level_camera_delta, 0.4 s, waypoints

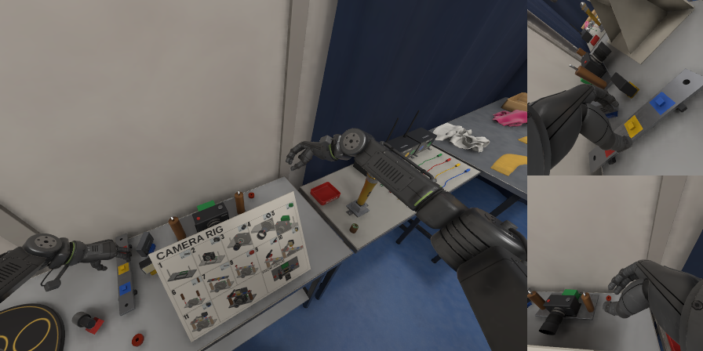R 88 436 501, -66 73 -17, -24 1 97, 20, tips 12 23 105, 20 55 105, 5 56 105, -9 33 56, -19 34 49. L -475 680 294, -4 100 7, -87 0 -49, 54, tips 12 -6 104, 20 -73 105, 5 -73 105, -8 -34 55, -18 -33 49. Base. Camera 1556, 0 70 72, 100 0 0

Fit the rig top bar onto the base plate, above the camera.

R500500500500500500500t499500499i500500500m500499500r500501499l500500499 L499538502500499500496t500496500i500503500m500503500r500500500l500500499 B500500500
